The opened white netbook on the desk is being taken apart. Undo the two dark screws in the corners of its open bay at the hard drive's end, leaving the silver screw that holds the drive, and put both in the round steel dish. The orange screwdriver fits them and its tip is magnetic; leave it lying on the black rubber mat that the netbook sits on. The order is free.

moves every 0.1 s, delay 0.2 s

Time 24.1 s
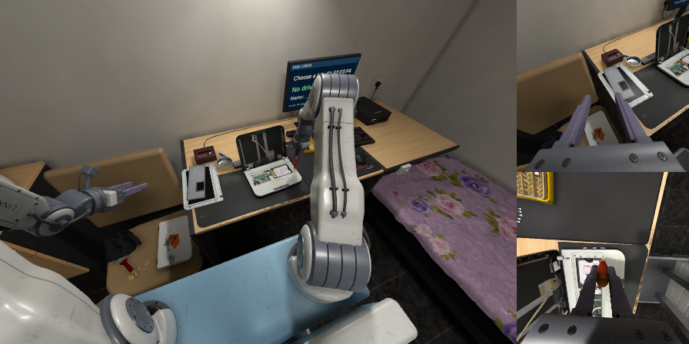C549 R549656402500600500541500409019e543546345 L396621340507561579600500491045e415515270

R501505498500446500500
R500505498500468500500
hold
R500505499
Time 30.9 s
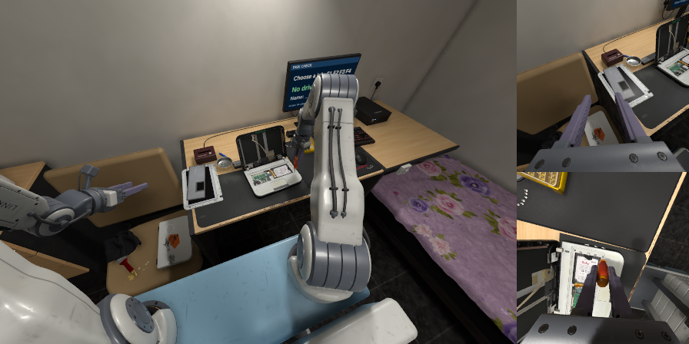C549 R549655402500600500566500425019e543546345 L396621340507561579600500491045e415515270

R500495501500471500500
R500494501500508500500
R500494501500539500500
R500497501500560500500
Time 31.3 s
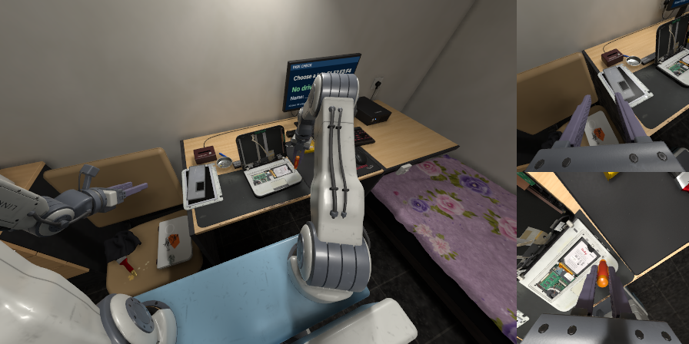C549 R549655402500600500591500458019e542545345 L396621340507561579600500491045e415515270

R500500501500570500500
R500501501500574500500
R500501501500576500500
R500501501500576500500
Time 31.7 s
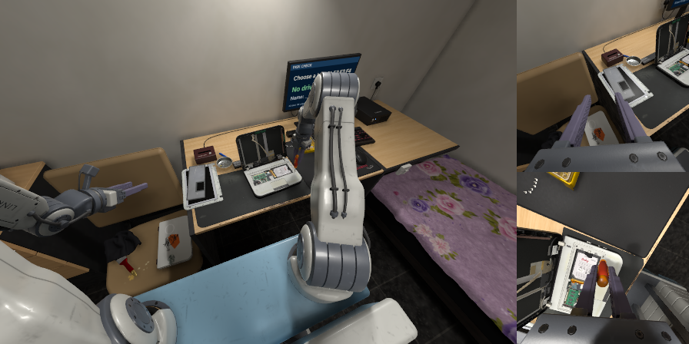C549 R549654402500600500553500415019e542545344 L396621340507561579600500491045e415515270

R501501500500576500500
R501501500500576500500
R501500500500576500500
R500500500500576500500
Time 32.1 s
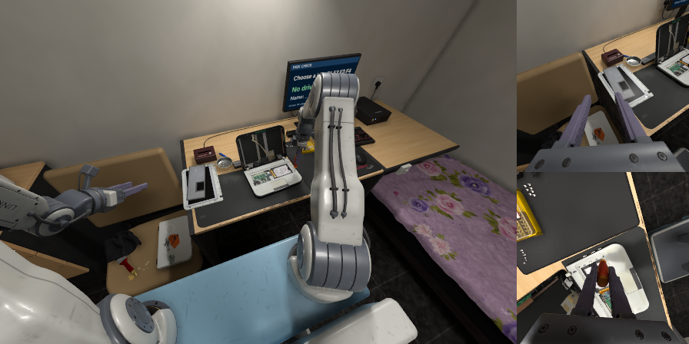C549 R549654402500600500475500403019e542546345 L396621340507561579600500491045e415515270

R500500500499576500500
R500500500499577500500
R501500500500577500500
R501500500500577500500
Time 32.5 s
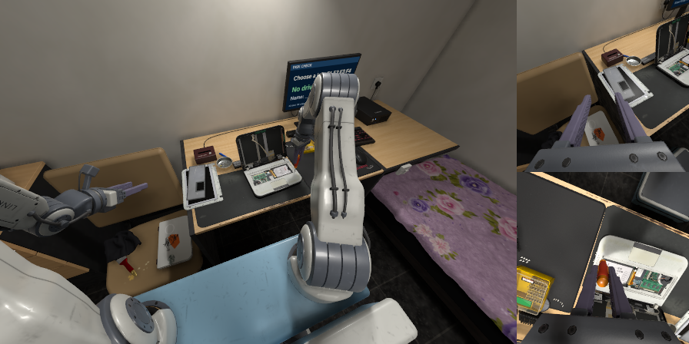C549 R549655402500600500412500452019e543546345 L396621340507561579600500491045e415515270

R501500499500576500500
R500500499500576500500
R500500499500576500500
R500500500500576500500
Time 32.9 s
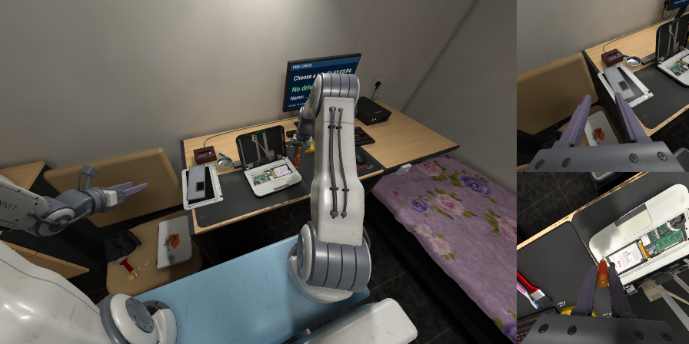C549 R550655402500600500405500531019e543546345 L396621340507561579600500491045e415515270

R500500500500576500500
R500500499500576500500
R500500499500576500500
R500501499500576500500
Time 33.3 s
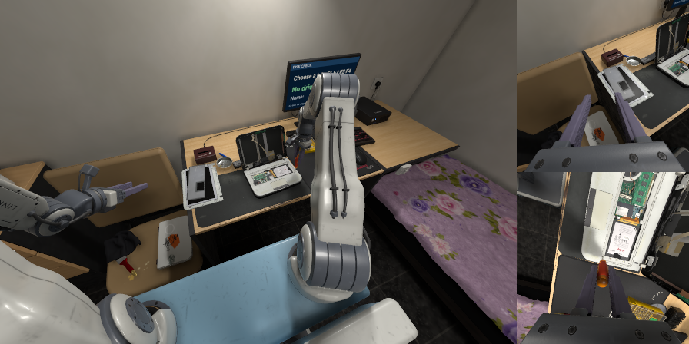C549 R550655402500600500457500590019e543546345 L396621340507561579600500491045e415515270

R500501500500573500500
R500504499500554500500
R500506498500532500500
hold
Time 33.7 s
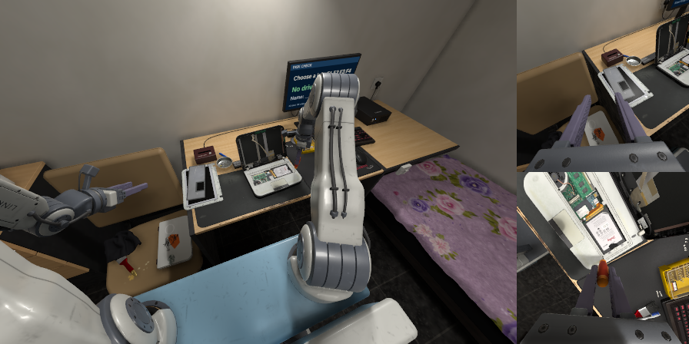C549 R550655402500600500541500591019e543546345 L396621340507561579600500491045e415515270

hold
hold
hold
hold
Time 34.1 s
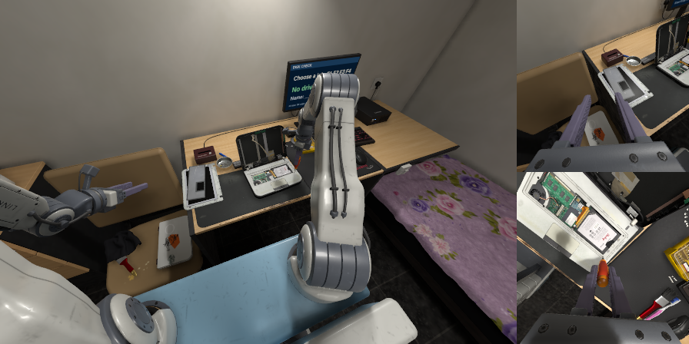C549 R550656402500600501552500586019e543546345 L396621340507561579600500491045e415515270

hold
R499504499499477500500
R499504499499454500500
R500504499500435500500
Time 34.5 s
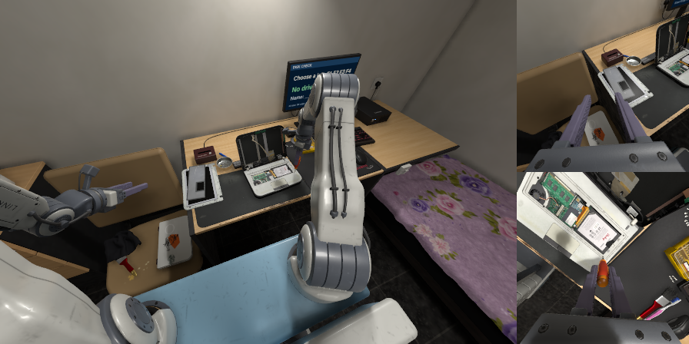C549 R550655402500600500552500586019e543546345 L396621340507561579600500491045e415515270

R500504499500427500500
R500504499500424500500
R500504500499423500500
R499504500499422500500
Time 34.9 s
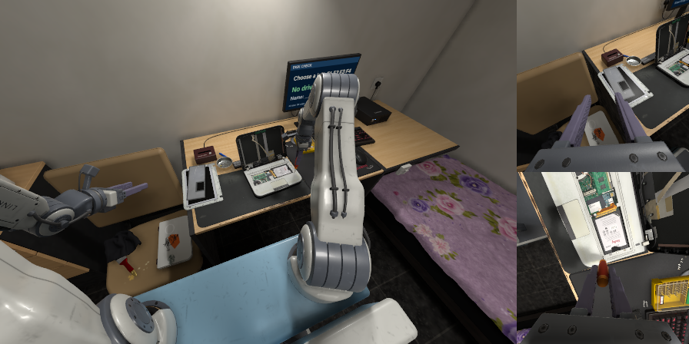C549 R550655402500600501491499600019e543546345 L396621340507561579600500491045e415515270

R499504500499422500500
R499504499499422500500
R499504499499422500500
R499504499499422500500
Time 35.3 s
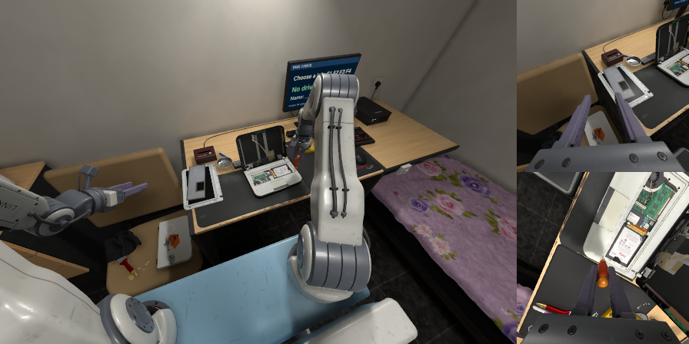C549 R550655402500600500421500562019e543546345 L396621340507561579600500491045e415515270

R499504499499422500500
R499504499500423500500
R499504498500423500500
R500504498500423500500
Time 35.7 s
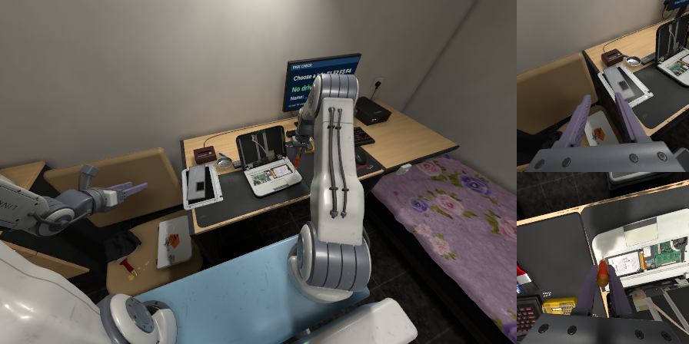C549 R549655402500600500401500485019e542546345 L396621340507561579600500491045e415515270

R500504498499422500500
R500504499499422500500
R500504499499422500500
R500504498499422500500
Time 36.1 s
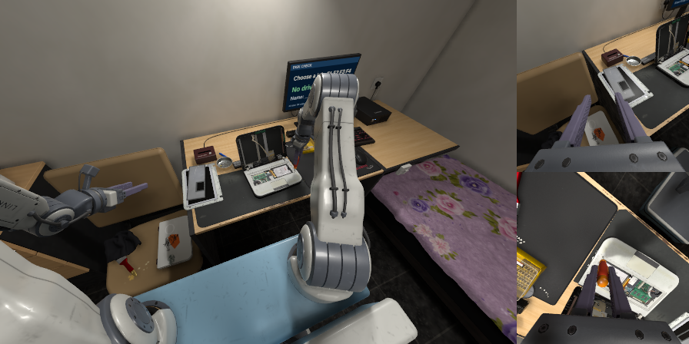C549 R549655402500600501443501418019e542546345 L396621340507561579600500491045e415515270

R500504498500422500500
R500504498500423500500
R500504498500423500500
R500504498500423500500
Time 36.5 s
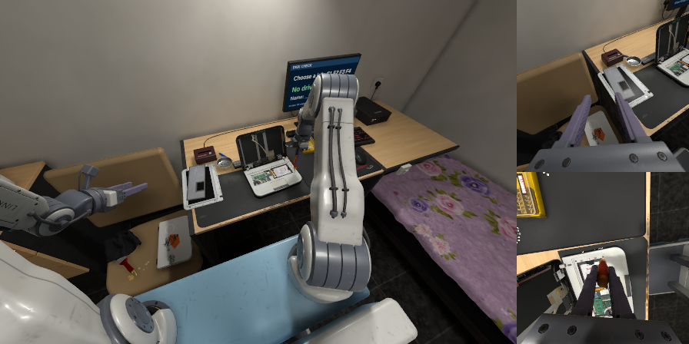C549 R549655402500600500531500405019e542546345 L396621340507561579600500491045e415515270

R500503499500426500500
R500499500500445500500
R501495501500470500500
R500494501500507500500
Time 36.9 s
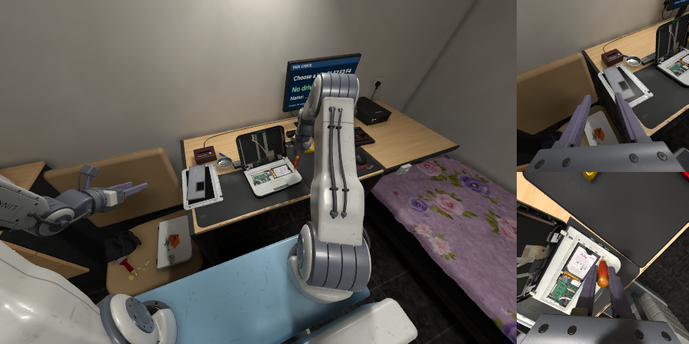C549 R549655402500600500584500446019e542546345 L396621340507561579600500491045e415515270

R500495501500539500500
R500497501500561500500
R500500501500571500500
R500500501500574500500
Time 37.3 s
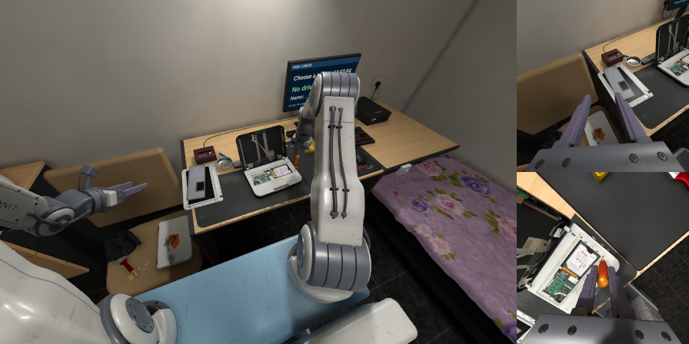C549 R549654402500600500581500441019e542545344 L396621340507561579600500491045e415515270

R500501500500575500500
R500501500500576500500
R500501500500576500500
R501501500500576500500
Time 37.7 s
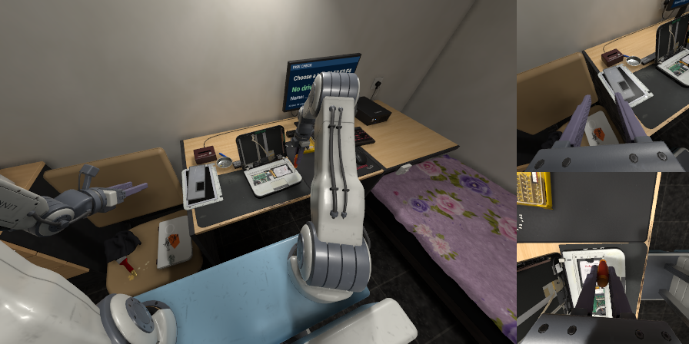C549 R549654402500600500515500401019e542545344 L396621340507561579600500491045e415515270

R501500500500576500500
R501500500500576500500
R501500500500577500500
R500500500500577500500
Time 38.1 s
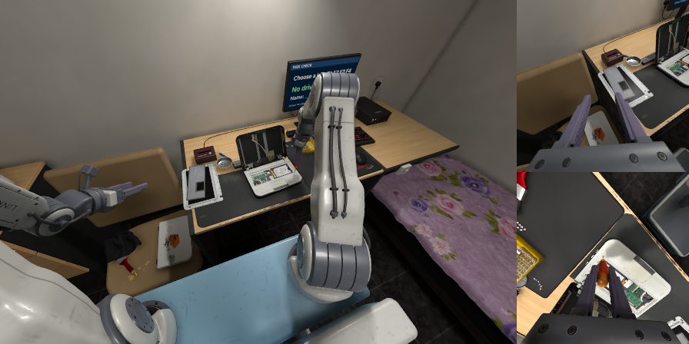C549 R550654402500600500431500428019e543545345 L396621340507561579600500491045e415515270

R500500500500576500500
R500500500500576500500
R500500500500576500500
R501500500500576500500
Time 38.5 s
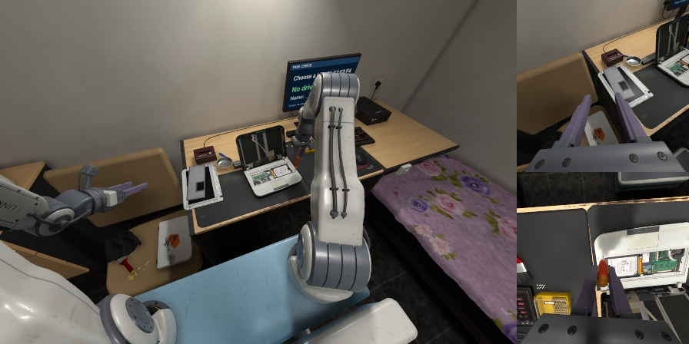C549 R550655402500600500400500491019e542545345 L396621340507561579600500491045e415515270

R501500500500576500500
R501500499500576500500
R500500499500577500500
R500500499500577500500
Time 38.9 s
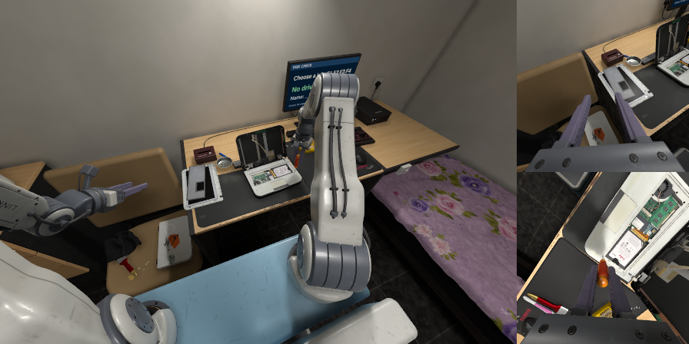C549 R550655402500600500425500566019e543546345 L396621340507561579600500491045e415515270

R500500499500576500500
R500501500500576500500
R500502499500572500500
R499504499500554500500
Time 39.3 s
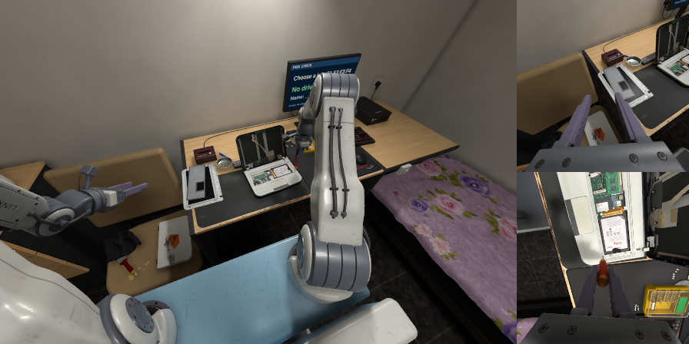C549 R550655402500600500496500600019e543546345 L396621340507561579600500491045e415515270

R499506498
R499505498500514500500
hold
hold
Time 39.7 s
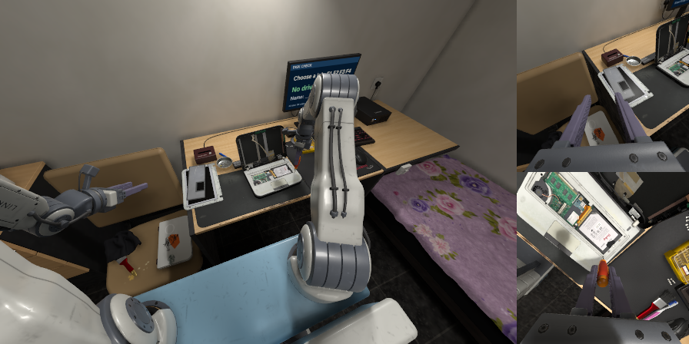C549 R550655402500600500550500587019e543546345 L396621340507561579600500491045e415515270

hold
hold
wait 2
R500504499500477500500
R500504499500454500500
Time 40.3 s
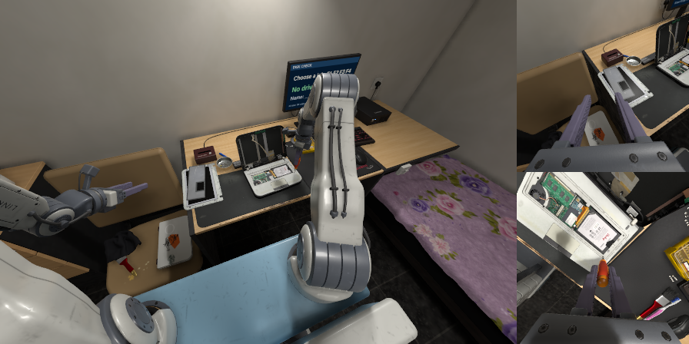C549 R550655402500600500552500585019e543546345 L396621340507561579600500491045e415515270

R500504499500434500500
R500504499499426500500
R500504500499424500500
R500504500499423500500
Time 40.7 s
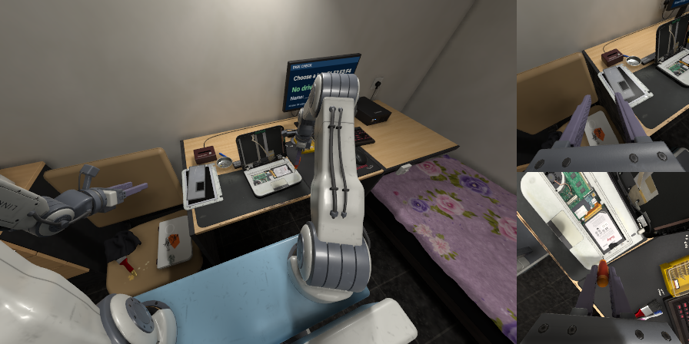C549 R550655402500600501510499599019e543546345 L396621340507561579600500491045e415515270

R499504499499423500500
R499504499499422500500
R499504499499422500500
R499504499499422500500
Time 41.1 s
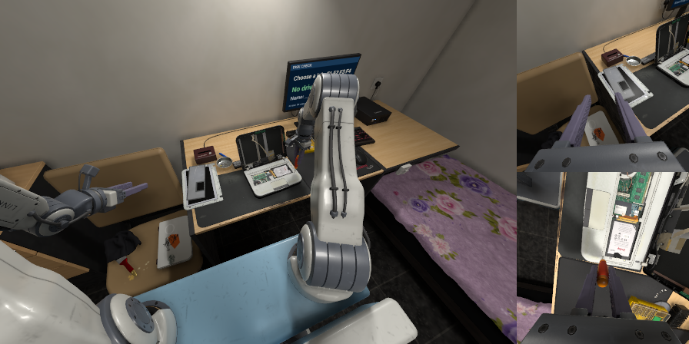C549 R550655402500600501436500576019e543546345 L396621340507561579600500491045e415515270

R499504499499422500500
R499504499499422500500
R500504498499423500500
R500504498499423500500
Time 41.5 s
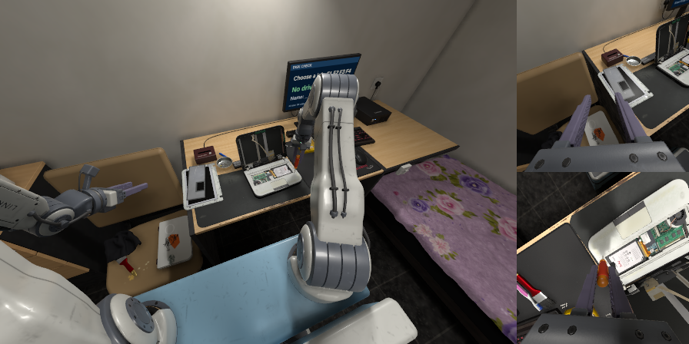C549 R550655402500600501400500505019e542546345 L396621340507561579600500491045e415515270

R500504498499423500500
R500504498499422500500
R500504498500422500500
R500504498500422500500
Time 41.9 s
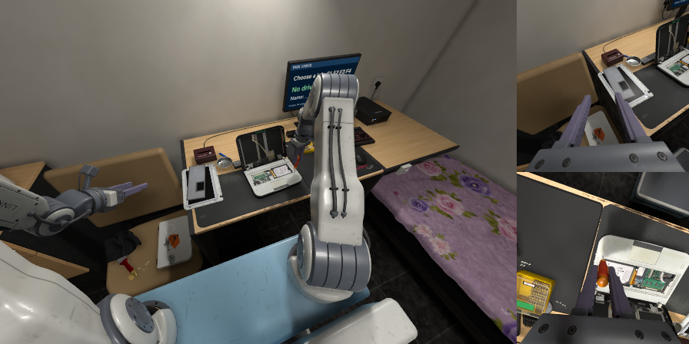C549 R549655402500600501421500439019e543546345 L396621340507561579600500491045e415515270

R500504498500422500500
R500504498500422500500
R500504499500422499500
R500504499500423500500
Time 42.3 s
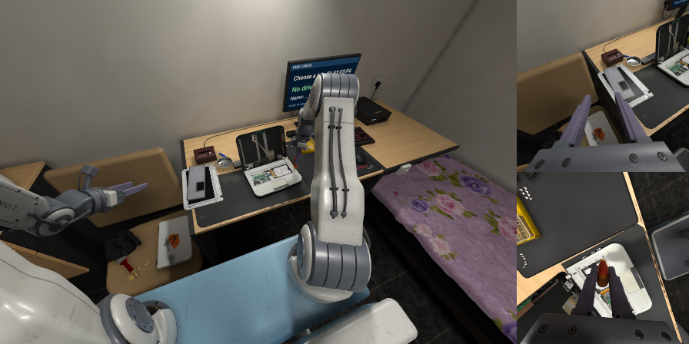C549 R549655402500600501490501400019e543546345 L396621340507561579600500491045e415515270

R500504499500423500500
R500503499500426500500
R500499500500445500500
R500495501500470500500
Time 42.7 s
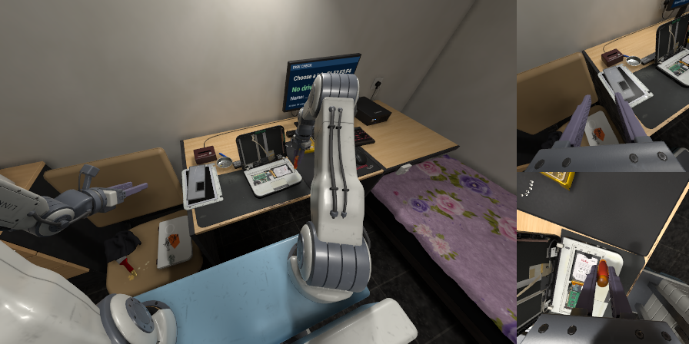C549 R549655402500600500566500424019e543546345 L396621340507561579600500491045e415515270

R500494501500507500500
R500495501500539500500
R500497501500561500500
R500500501500571500500
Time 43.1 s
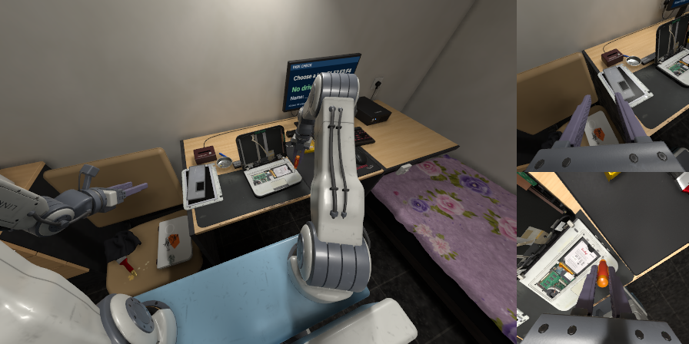C549 R549654402500600500591500458019e542545344 L396621340507561579600500491045e415515270

R500500501500574500500
R500501500500575500500
R500501500500576500500
R501501500500576500500
